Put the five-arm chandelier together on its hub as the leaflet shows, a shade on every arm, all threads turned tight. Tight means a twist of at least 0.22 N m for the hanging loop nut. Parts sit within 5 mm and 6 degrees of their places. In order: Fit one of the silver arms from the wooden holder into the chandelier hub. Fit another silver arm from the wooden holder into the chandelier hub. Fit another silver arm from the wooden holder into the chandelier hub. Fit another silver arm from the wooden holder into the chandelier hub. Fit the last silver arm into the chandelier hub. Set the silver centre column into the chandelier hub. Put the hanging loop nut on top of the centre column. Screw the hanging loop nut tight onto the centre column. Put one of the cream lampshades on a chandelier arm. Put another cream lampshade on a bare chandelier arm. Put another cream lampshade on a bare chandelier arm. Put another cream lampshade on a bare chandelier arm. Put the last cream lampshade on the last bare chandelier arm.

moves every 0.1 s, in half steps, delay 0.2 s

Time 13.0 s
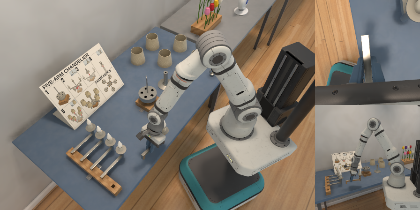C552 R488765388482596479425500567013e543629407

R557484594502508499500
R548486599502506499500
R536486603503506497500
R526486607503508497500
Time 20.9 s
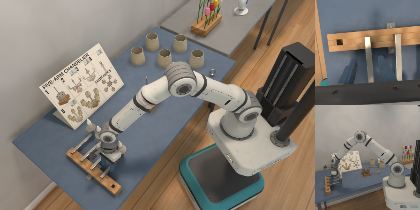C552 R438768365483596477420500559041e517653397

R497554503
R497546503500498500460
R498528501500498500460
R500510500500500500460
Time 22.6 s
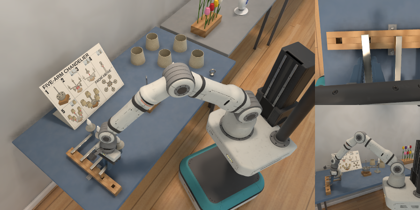C552 R438768365485596476414500551013e516654397

R506392500502438499500
R504394502502438499500
R507396505500438497500
R511402509499436498500
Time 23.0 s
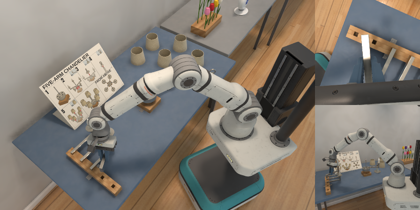C552 R439745365497596473400499508013e521647400

R514410517500436500500
R519418526502438499500
R524426534502438499500
R528436545500436500500
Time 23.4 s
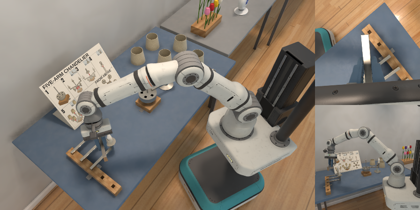C552 R441724368510596475408500461013e523645401

R533444551500436500500
R538452560500438500500
R542460567501438502500
R548470577503436500500
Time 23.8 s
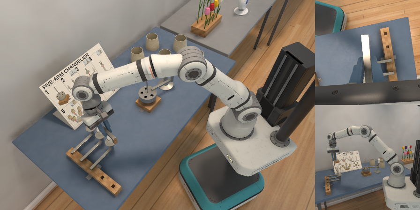C552 R448710378521596482436500423013e526642404

R552478582503436500500
R554484588500436500500
R557488594500436500500
R556490596500438500500
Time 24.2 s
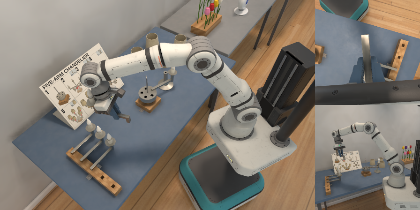C552 R458705395526597494479500402013e533635408

R556492596501438502500
R556492596501436502500
R556490596500436500500
R554490596500436500500
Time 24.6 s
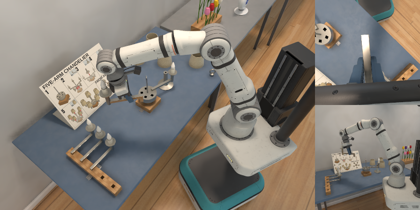C552 R470703417525597507526500404013e545628414

R552492595501436502500
R551498590501436502500
R549504585500436500500
R542512577500438500500
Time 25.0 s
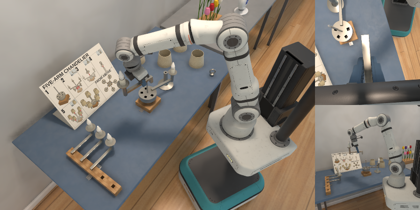C552 R482701438519597517569500427013e558621418

R536522569498438501500
R532532559498436501500
R527542553500436500500
R522552544500436500500
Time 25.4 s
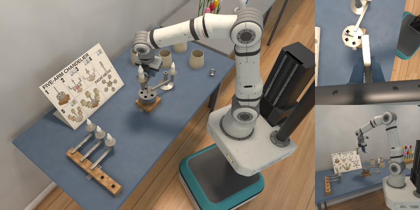C552 R490705454509597523594500467013e570618420

R519562534500436500500
R514572525498438501500
R507580518498438501500
R503590510500436500500
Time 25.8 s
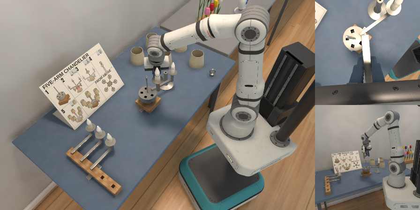C552 R495718463497597525599500515013e574617421

R500598503500436500500
R499602498499438498500
R499600498499442498500
R499582498498454501500
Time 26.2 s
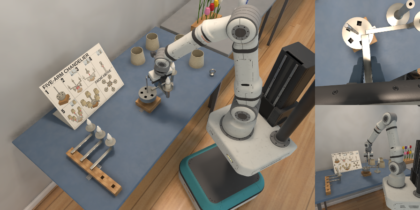C552 R495738465486597520581500559013e569619425

R500558497498468501500
R500530497500484500500
hold
hold
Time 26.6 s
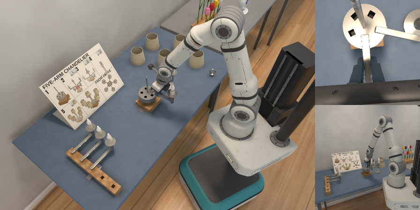C552 R495755465480597514559500580013e558623432

hold
hold
hold
R503504497497500497500
R505510496495500494500
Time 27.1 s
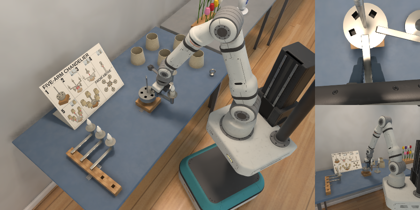C552 R495755465480597515559500581013e557624432

R503514497
R502518499
R502522499
R502524499
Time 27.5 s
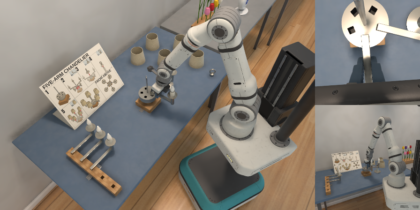C552 R496757464483598513559500581013e555624433

R500528500
R500528500
R500518500
hold
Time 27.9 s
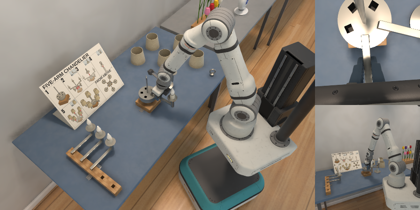C552 R496763464483598513559500581013e551627435

hold
R500500500500500500528
hold
hold
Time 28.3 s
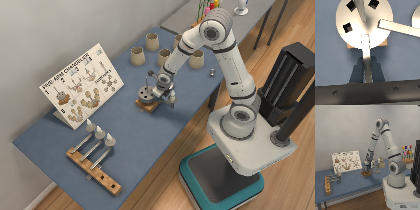C552 R496765464482598513559500581013e549628436

hold
hold
hold
R500490500500504500500
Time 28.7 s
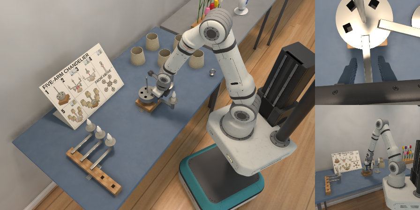C552 R496765464482598513559500581041e549628436

R500468503500508500500
R500448503500522500500
R501436502500542500500
R497432497502554499500
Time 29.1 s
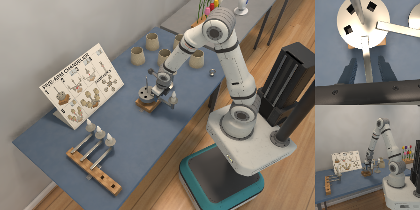C552 R496760464483598514563500578041e552627435

R495434494502560499500
R491438489501564502500
R488446484501566502500
R483454477502564499500
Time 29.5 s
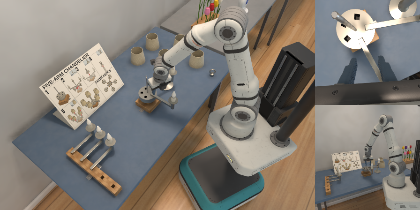C552 R495746463490598520589500546041e560622429

R477460473502564499500
R474468467500564500500
R469474461500564500500
R464482455502564499500
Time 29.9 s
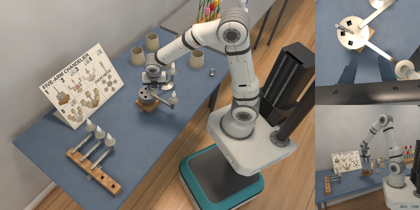C552 R491736458501597523600500498041e561621425

R460492450502564499500
R457498444500564500500
R454502440500562500500
R451504437500562500500
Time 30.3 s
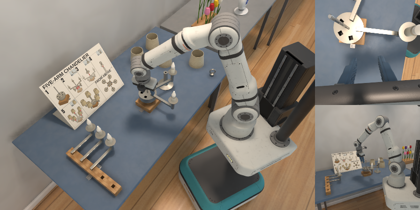C552 R483733448512597521588499452041e554624423

R448506436500564500500
R449504438502564499500
R451504437502564499500
R450506435500564500500
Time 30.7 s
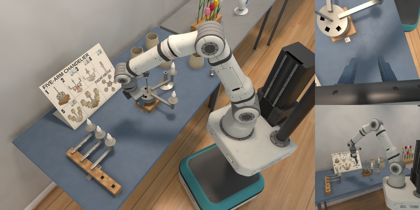C552 R472733433521597513556499417041e542629420

R450506435500564500500
R448504436500564500500
R448504436500564500500
R448504436500562500500
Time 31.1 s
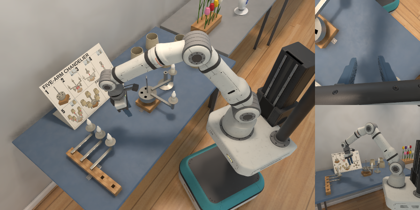C552 R461734419526597503510500401041e531637417

R447506435500562500500
R447506435498564501500
R447504435498564501500
R447504438500564500500
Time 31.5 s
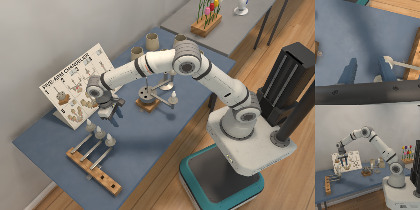C552 R450736405525597491463500407041e523644414

R446508441500564500500
R449514444500564500500
R454518447498564501500
R460524453498564501500
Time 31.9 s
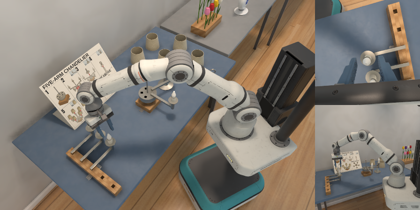C552 R438737391518596480424501435041e517651410

R462530459498564501500
R466538466498564501500
R472544471500564500500
R478550477500562500500
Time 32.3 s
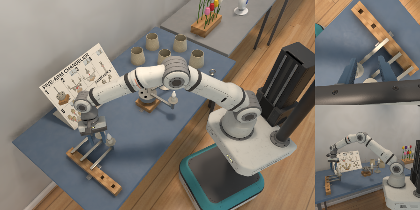C552 R430743381506596474402500478041e513655407

R480556483498562501500
R485564489498564501500
R489568493498562501500
R495564497500554500500
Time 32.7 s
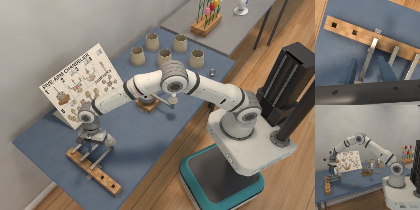C552 R425755376493596473403501525041e512658405

R497554500500540500500
R498534501501522502500
R501514502501508502500
hold
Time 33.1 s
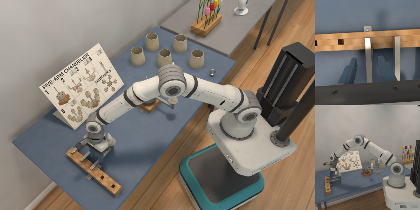C552 R423768375485596477418501558041e510661402

hold
hold
R498522501
R500546503
R500554503
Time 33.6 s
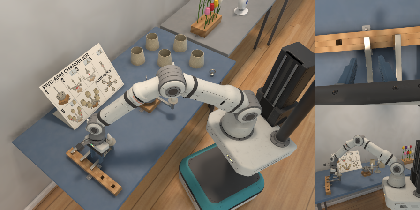C552 R423769376484596478419500559041e510661402

R501546502498500501460
R500526500498500501460
R500508500500500500460
R500498500500500500460
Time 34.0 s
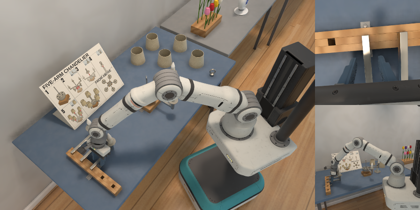C552 R423779376483596477419500559041e507667402

hold
hold
hold
hold
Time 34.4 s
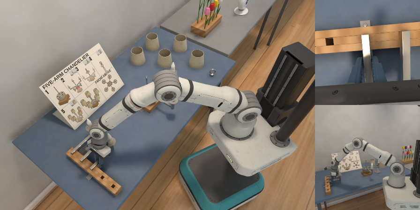C552 R423780376483596477419500559014e506668402

R500496500
R500480500
R500460500
R500446500
R501444502
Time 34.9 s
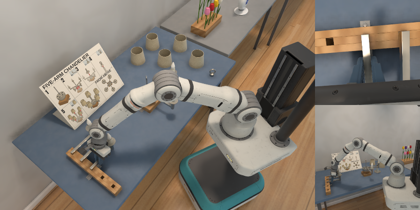C552 R423779376484596477419500559013e507667402

R506430513502492499500
R515418529502482499500
R523422551500466500500
R530438572500452500500
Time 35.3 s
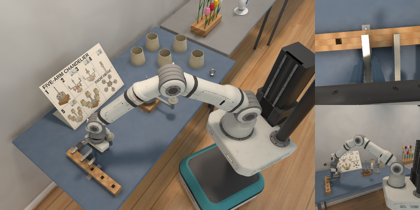C552 R424766377484596477418500557013e511660403

R535458586502444499500
R540474592502440499500
R541488594502440499500
R540496595502440499500
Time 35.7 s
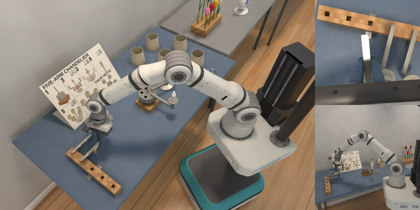C552 R430752392492596473404499527013e516652412

R540502595502438499500
R540504595503438500500
R538504597503438500500
R538504597503438500500
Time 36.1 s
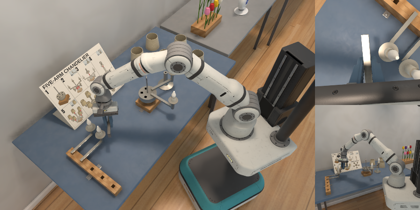C552 R438751413505596473402500482013e517651422

R538504597503438500500
R538504597501438502500
R538502597501440502500
R537504595503440500500
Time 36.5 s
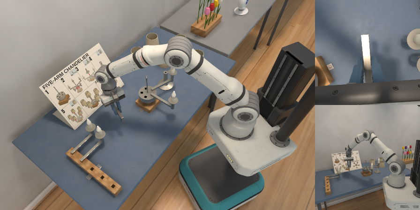C552 R446752434516597479421500439013e518652431

R534504592503442500500
R533504590501444502500
R533504588500446500500
R531506582500448500500
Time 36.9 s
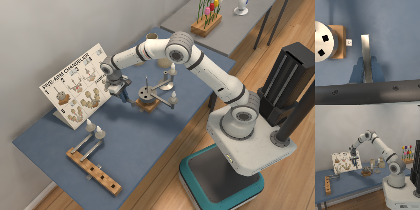C552 R454753455522597488455500411013e519652438

R523508567501456502500
R519508550501468502500
R511504528501482502500
hold
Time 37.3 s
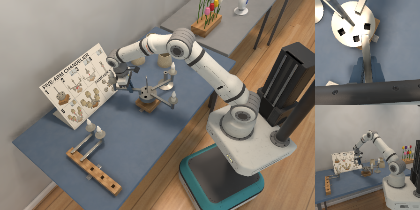C552 R460755473525597497492499400013e521653445

hold
hold
R499502496500502503500
R498506494500502506500
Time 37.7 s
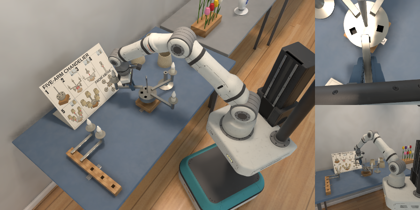C552 R461755476524597500500500400013e522653446

R497512497
R499516498
R500522500
R500524500
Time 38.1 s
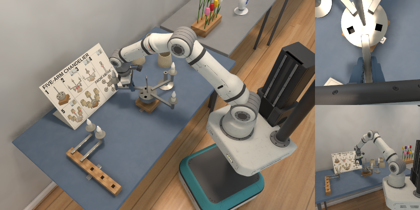C552 R461757475522597499499500400013e522652446

R500528497
R502528499
R502518499
hold
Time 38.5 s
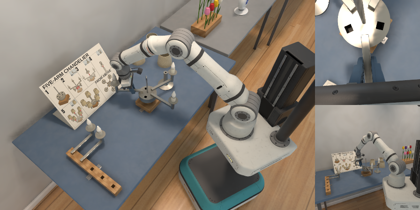C552 R461762475522597500499500400013e520655446

hold
R502500499500500500528
hold
hold
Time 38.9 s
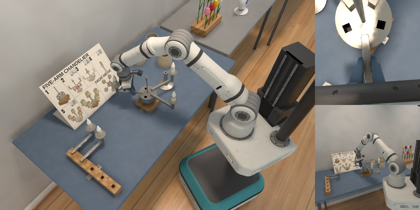C552 R461765475522597500499500400013e519656447

hold
R498500501
hold
R500496500
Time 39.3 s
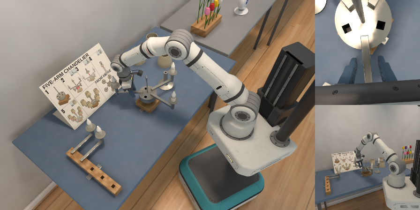C552 R461765475522597500499500400041e519656447

R500476497500504500500
R498452494500512500500
R488434476500530500500
R475428456500548500500
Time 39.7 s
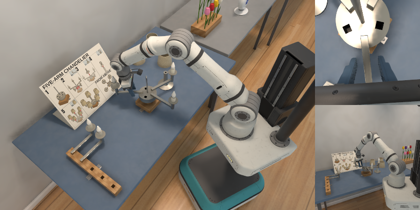C552 R461761475522597499497500400041e520655446

R461438430499556498500
R451454415499558498500
R445470408499556498500
R445478405499552498500
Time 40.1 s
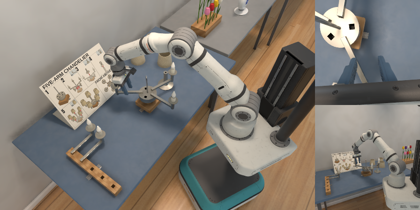C552 R454747463521597491462500408041e522651442

R444484404499550498500
R444488404499550498500
R444490404499548498500
R444490404497548500500
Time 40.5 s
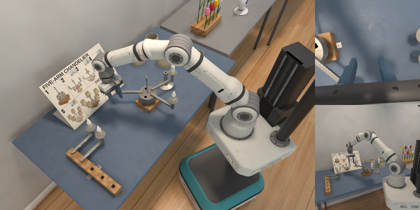C552 R442743442517597483429500429041e518652434

R442490402498548501500
R442490405498548501500
R442494405498550501500
R442500405497554500500
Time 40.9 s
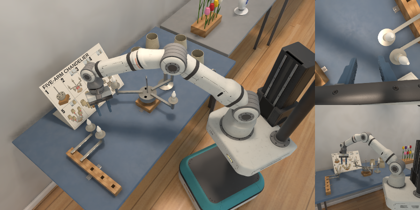C552 R430741420510597477409500459041e513656426

R442514408497558500500
R444528413498560501500
R450546424498562501500
R459562437498564501500
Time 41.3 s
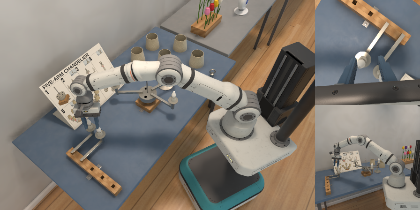C552 R418742400500597474400500500041e508662417

R469582455498562501500
R479592473497556503500
R488582489498542501500
R496560498498528501500
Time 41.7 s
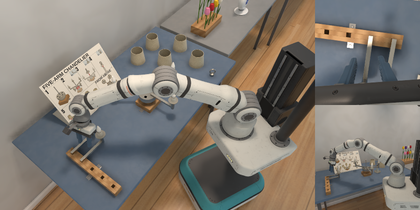C552 R410757387488596475411500545041e505669410

R500532500
R500510500501504502500
hold
hold
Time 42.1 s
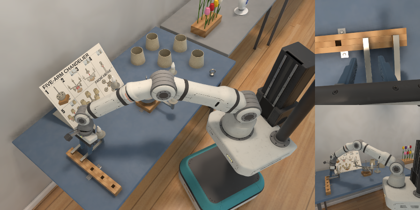C552 R409768386483596477420500560041e503673408

R503522500500498500500
R503546500
R503556500
R503548500500500500460
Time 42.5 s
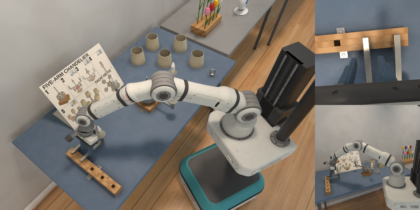C552 R409772386483596478420500559041e502674408

R503528500500500500460
R500510500500498500460
R500500500500498500463
R501498502500500500500
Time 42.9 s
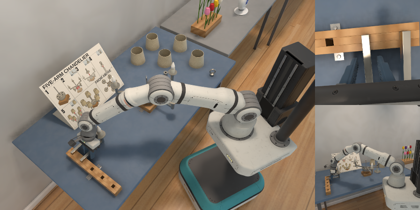C552 R409780386484596477420500559033e500679408

hold
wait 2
R500496500
R500478500
R502458499
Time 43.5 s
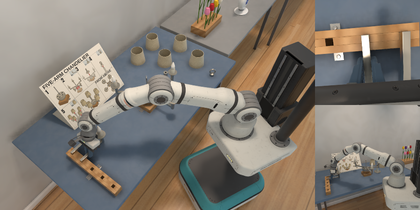C552 R409780386484596477419500559013e500679408

R502446499500494500500
R502442499500484500500
R503426500500466500500
R503408500500450500500
